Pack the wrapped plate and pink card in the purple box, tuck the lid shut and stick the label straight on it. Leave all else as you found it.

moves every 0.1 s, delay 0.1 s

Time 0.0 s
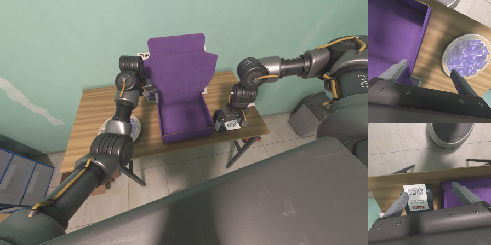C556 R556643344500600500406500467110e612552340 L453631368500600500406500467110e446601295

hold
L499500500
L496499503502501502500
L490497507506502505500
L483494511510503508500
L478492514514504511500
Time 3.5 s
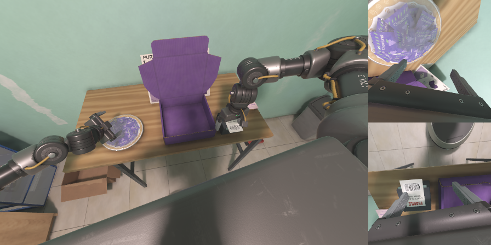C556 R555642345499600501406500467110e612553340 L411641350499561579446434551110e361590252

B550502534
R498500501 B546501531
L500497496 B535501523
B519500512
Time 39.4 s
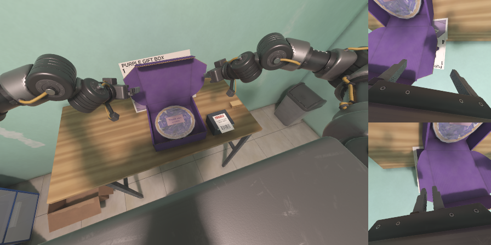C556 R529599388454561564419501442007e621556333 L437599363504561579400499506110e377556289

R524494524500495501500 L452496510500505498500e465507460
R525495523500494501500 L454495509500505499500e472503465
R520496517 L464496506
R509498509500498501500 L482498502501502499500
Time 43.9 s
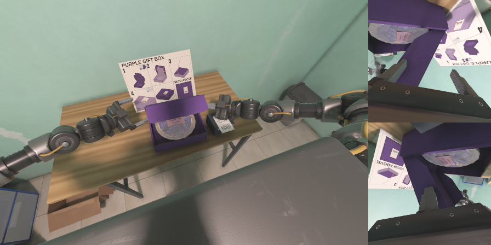C556 R524631367414534538477540412000e633576315 L449625356557537574439459568110e365586262

L523484468496517508500
L526483466497516507500e498475512
L531488473499512506500
L535493481501508504500
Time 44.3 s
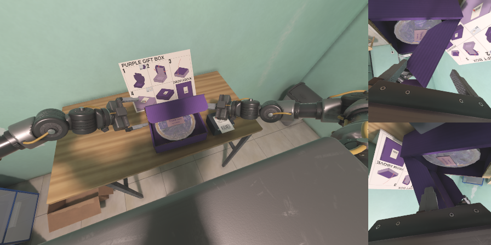C556 R524631367414534538477540412000e633576315 L457618346569549553466457584110e363575267

L537499485
R501501502500499499500 L534503486
R508501513499496496500 L526507485498500500500
R513502527498492493500 L517510484497500499500
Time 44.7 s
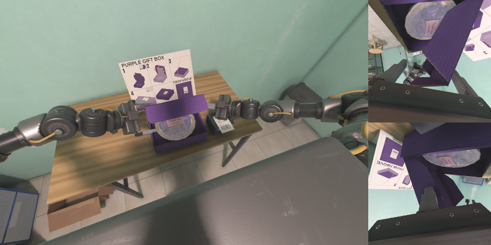C556 R524631367414534538477540411000e633576315 L471617339571551549473455586110e367576273

R503502539497486488500 L513512483495501498500
R488504545496481482500 L512512484493501498500
R474505547495480479500 L511509488489501497500
R467508546494481478500 L508508491486500496500e505495509
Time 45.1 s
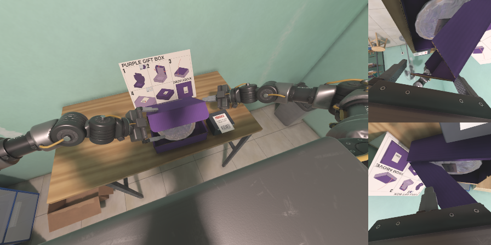C556 R525633380415548521500539408000e626572325 L477621333572552545473461588110e370579274

R457513539494487479500 L506506493485500496500
R448517532495493481500e409484546 L506505493485500496500
R443522525496499482500 L507504493485500495500
R441524522497502484500 L507505494487501496490
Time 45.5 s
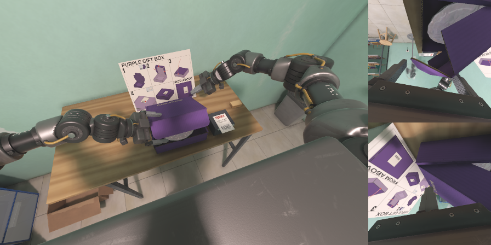C556 R512637395427568502525529408000e594567346 L480623329575556536471478593110e372578277

R444528518497503486500 L505511500494501498500
R449530515497503487500e395505499 L503517508503501501460
R464533510499502491500e415513490 L499522514511500504460
R479535504 L496522517517500505460
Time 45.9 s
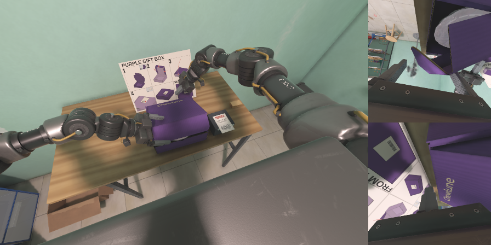C556 R487648404444583497529517406000e554567352 L483628329577557529471490595110e375580279

R494528497 L495521516521500506500
R501514493 L496519515523499507500
R503503495 L498513510516499506490
L499506506507499503490
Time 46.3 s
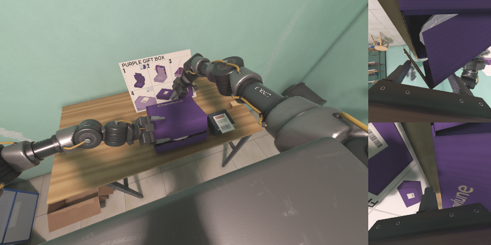C556 R482658404447585498529516406000e541573349 L482635335574553542473466590090e376588275

L499501503502499501491
hold
hold
L500501499500500500500
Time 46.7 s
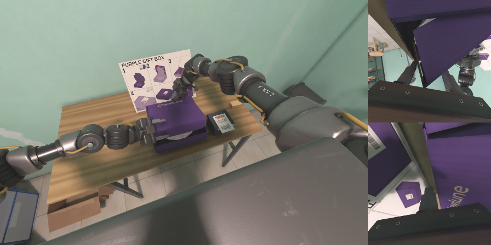C556 R482658403447585498529516406000e543573349 L481637337571551548474456586062e376590274

L500507498502500500500
L501513497505500501500
L501518496506500502500
L501518496507500502500e503513492
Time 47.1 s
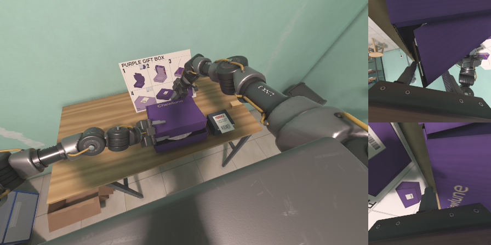C556 R482658403447585498529516406000e543573349 L481640337571550550474453584062e377593272

R500500500 L500513498e502508495
L500505499502500501500
hold
hold
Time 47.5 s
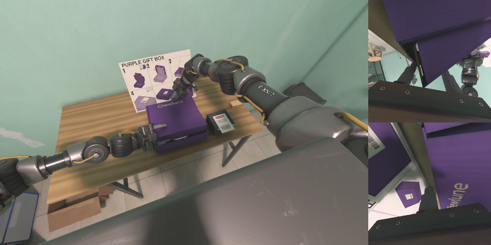C556 R482658403447585498529516406000e543573349 L481644335570548553475447581062e377597270

L500500500499500500521
hold
hold
hold
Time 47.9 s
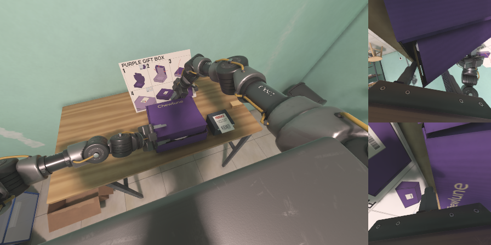C556 R482658403447585498529516406000e543573349 L481644335570548553475447581062e378596270

L499500501
hold
L500501500
L503504494498499500500
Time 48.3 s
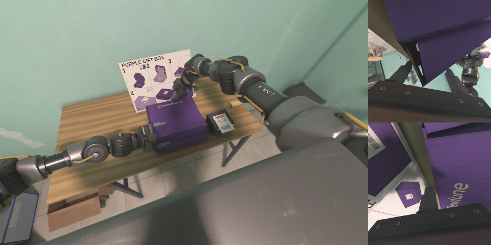C556 R482658403447585498529516406000e543573349 L481644335570548552475447581083e377596270

L506509486495499499500
L507515483494499498500
L506521485495500498500
L504525489496500499500
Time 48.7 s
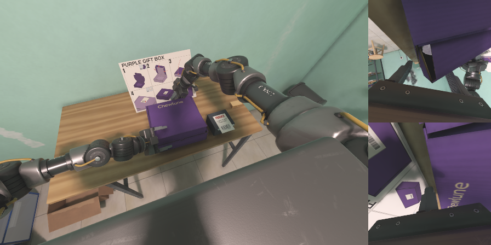C556 R482658403447585498529516406000e543573349 L483649331570550551473453584084e378599268

L502525492497500499500
L501522496
L501519498
L500511500
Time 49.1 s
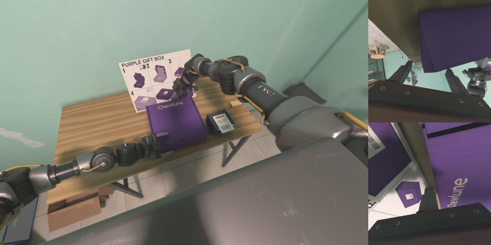C556 R482658403447585498529516406000e543573349 L484658328571551549473455585083e381604266

hold
L497500498
L494493497
L492487496e490487502
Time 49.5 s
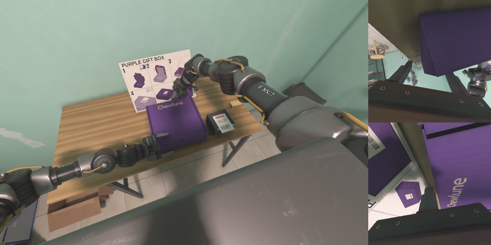C556 R482658403447585498529516406000e543573349 L483658328571550549473455585083e381605265

L493482497
L496488497
L499494499
hold
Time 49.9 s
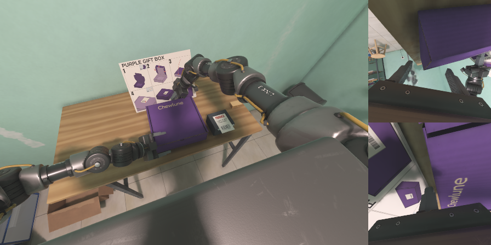C556 R482658403447585498529516406000e543573349 L481653327571551549473455585083e377601265

hold
hold
R506490503 L482491502495499503500
R512480506 L463481504490497506500
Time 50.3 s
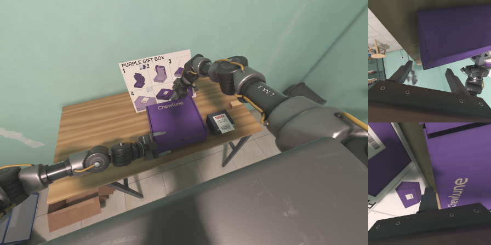C556 R482658403447585498529516406000e543573349 L481653327571551549473456586083e377601265

R522471506 L451475506488495508500
R528470500500499500530 L451477502488495507500
R532474490504498502500e568489505 L450481492488494506500e473459492
R530480480509496505500e580500497 L450487480488492505500e471466481
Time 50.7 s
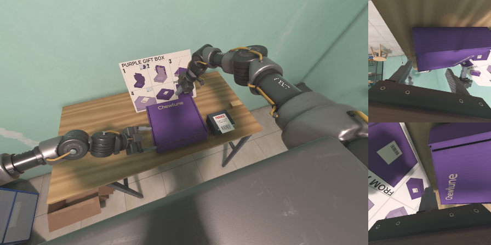C556 R491647404447585499529517406000e555566352 L462644328562565544471468590083e368586266

R528486470515495507500e587514486 L449491470489490504500e471471471
R525489462519494509500e586519477 L447493464489489503500
R525493456521493509500 L444493462488489502500
R524493454521493510500 L443494461488489502500
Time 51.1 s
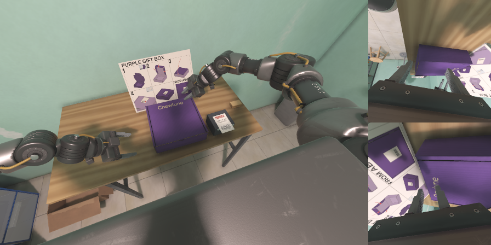C556 R502642392439578513533540414030e588569348 L441640316553574541460480589083e356573255

R524494454521493510500 L444494462488489503500
R524494454521492511500 L444494462488489503500
R524494454521492511500 L445493462488489503500
R524494454521493511500 L445493461488489503500
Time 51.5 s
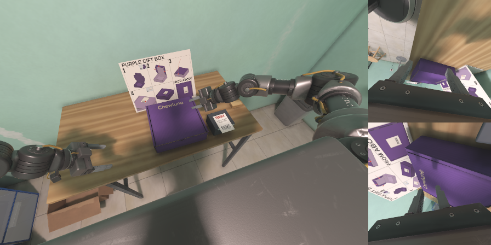C556 R511639376429565526534564431030e615574334 L422638303546581536448491585083e347564236

R518496466516495508500 L460495471491492502500e494482465
R508498483 L480498486e498488486
Le499496497
L499502502499500500500
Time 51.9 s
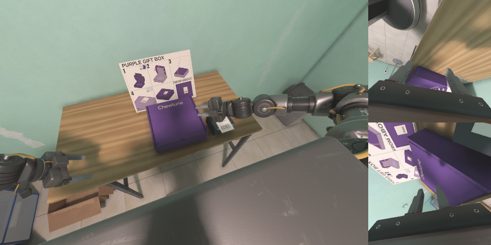C556 R518637364421551534530580449030e628576322 L406636292540586532439499579083e344557223

R500502501500500500500
hold
hold
R500500499 L500499499
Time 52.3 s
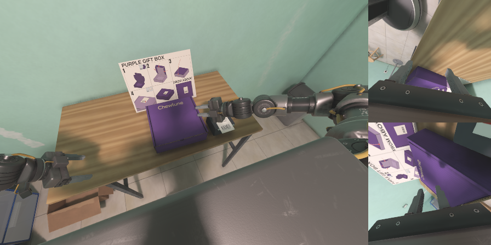C556 R518637363421551534530581449030e628576321 L406636291540586531439500579083e345557222

hold
R499501502 L499500502
hold
R500500500
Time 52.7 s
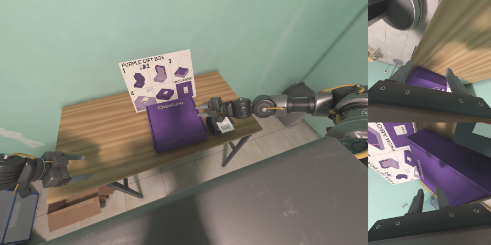C556 R518638363421551534530580449030e628576321 L406636291540586531439500579083e345557221

hold
hold
hold
B500500498
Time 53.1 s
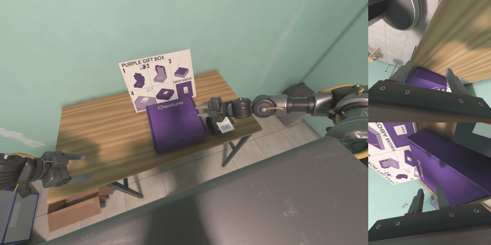C556 R518638363421551534530581449030e628576321 L406636292540586531439499579083e345557222

B502500488
B504500472
R502500501 L501500502 B507500454
B509500442
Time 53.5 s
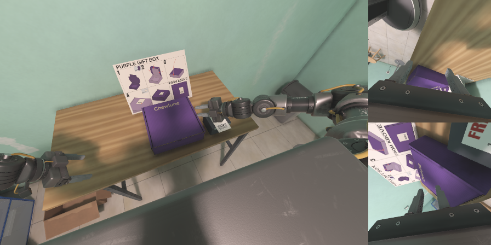C556 R519638363421551534530581449030e627576324 L406636292540586531439499579083e345557219

B510499434
L501500501 B510499433
R501500499 B509499437
B508500448
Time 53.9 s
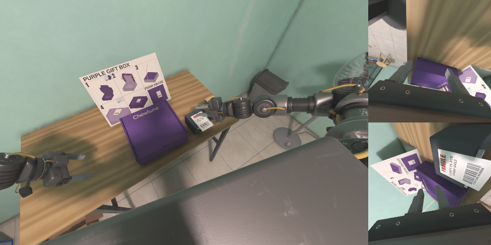C556 R519638363421551534530580449030e628576321 L406636292540586531439500579083e345557222

B506500461
B504500477
R498500499 L499500499
R497499499 L499500498
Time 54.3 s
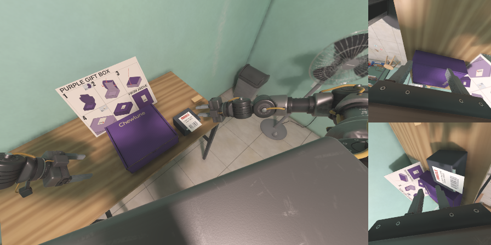C556 R519638363421551534530581449030e628576321 L406636292540587531439500579083e344557222

R498499499
hold
hold
hold
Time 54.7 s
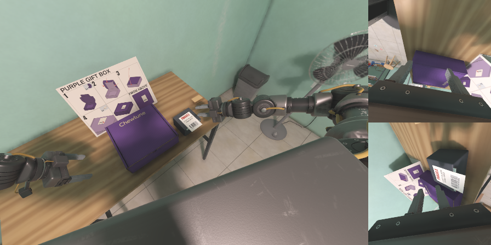C556 R518638363421551534530581449030e628576321 L406636292540586531439500579083e345557222

R508514486506498503500
R515527471513495506500
R521535461517495507500
R521532463517496507500
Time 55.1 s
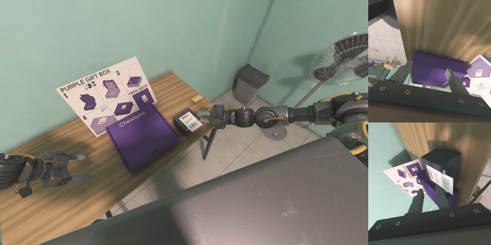C556 R522645356417543535528587459030e630580317 L406636292540586531439500579083e345557222

R514522477511498505500
R505510491
R500501500
hold
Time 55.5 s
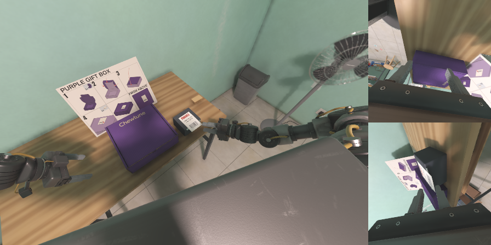C556 R526652348414534538524593471030e632586310 L406636292540586531439499579083e344557222

L500500500
hold
hold
R501500499
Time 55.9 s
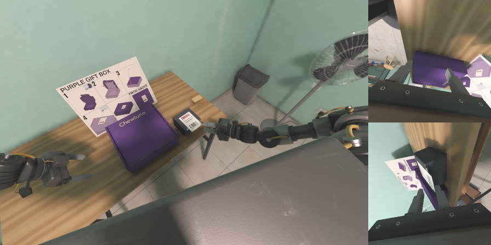C556 R527652348414534538524593471030e632586310 L406636292540586531439500579083e344557222

hold
R499499500
R499499500
hold
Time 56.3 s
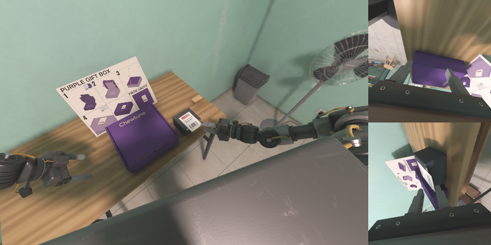C556 R527652348414534538524593471030e632586310 L406636292540586531439500579083e345557222

hold
R492506503
R484510507
R480511509
R483508508500500500470
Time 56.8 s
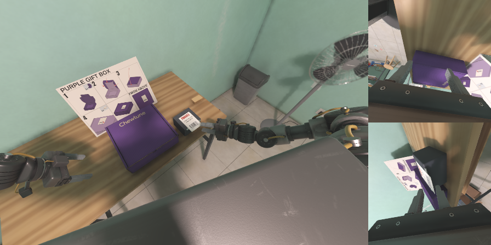C556 R525653349414534538524593471030e630589311 L406636292540586531439499579083e344557222

R489505505
R495502502
hold
hold
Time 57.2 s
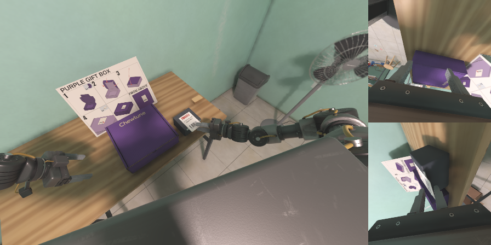C556 R519656352414534538524593471016e626593313 L406636292540586531439500579083e345557222

hold
R500506499
hold
R501505498
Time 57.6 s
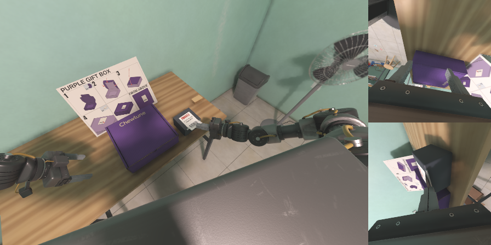C556 R519655352413532538523594473000e626593313 L406636292540586531439499579083e345557222

R504500495
R508493490
R514480483
R518467479
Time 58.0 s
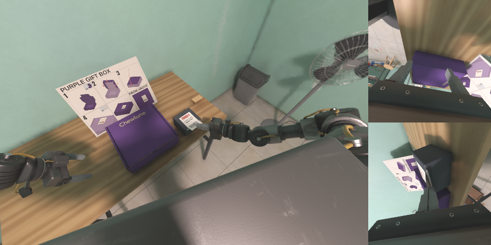C556 R520654350414533538524593472000e628591311 L406636292540586531439500579083e345557221

R517461479e523468492
R515459481
R513455483
R512456484
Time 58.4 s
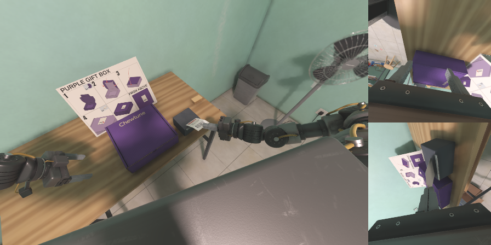C556 R526639343414534538524593471000e636579309 L406636292540586531439499579083e344557222

R508470489
R504488495
hold
hold
